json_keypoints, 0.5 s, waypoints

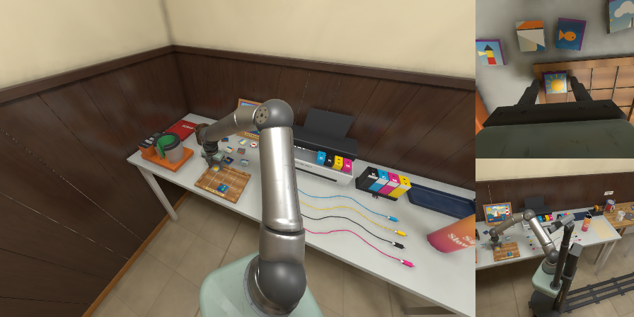R 601 24 30, 7 -7 -99, -73 -69 0, 63. Base. Head -21 45. Camera 8 121 679, 66 -25 -71, -36 -93 0
{"arm": {"points": [592.3, 33.0, 149.4, 631.0, 53.0, 30.1, 570.7, -4.2, 29.9]}, "base": [0.0, 0.0, 0.000], "head": [-0.367, 0.788]}

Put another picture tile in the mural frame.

{"arm": {"points": [606.1, 12.2, 187.7, 652.7, 22.7, 70.1, 590.7, -32.8, 70.0]}, "base": [-0.1, -0.1, 0.000]}
